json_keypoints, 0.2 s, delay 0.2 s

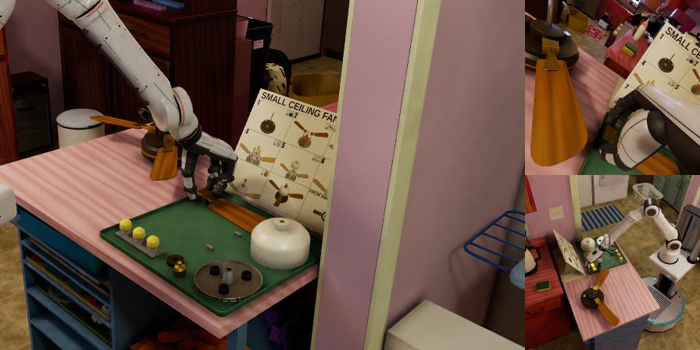R 543 -372 30, 2 5 -100, 94 -34 0, 42, tips 22 35 176, 34 98 178, 9 98 178, -14 57 94, -30 55 84. Base. Camera -763 -1047 765, 84 33 -42, 39 -92 6
{"arm": {"points": [541.0, -378.0, 149.7, 514.2, -361.2, 29.9, 572.1, -382.4, 29.8], "thumb": [21.8, 35.0, 176.2], "index": [33.8, 97.6, 178.3], "middle": [9.0, 98.3, 177.8], "ring": [-14.2, 57.3, 93.7], "little": [-30.0, 55.5, 84.2]}, "base": [0.0, 0.0, 0.000]}

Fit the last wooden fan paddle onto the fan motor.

{"arm": {"points": [540.3, -378.1, 150.1, 520.9, -364.1, 30.3, 564.0, -379.9, 30.3], "thumb": [21.7, 44.1, 176.8], "index": [33.8, 87.2, 178.3], "middle": [9.0, 88.0, 177.8], "ring": [-14.3, 57.3, 93.9], "little": [-29.6, 55.5, 84.2]}, "base": [-0.1, 0.0, 0.000]}
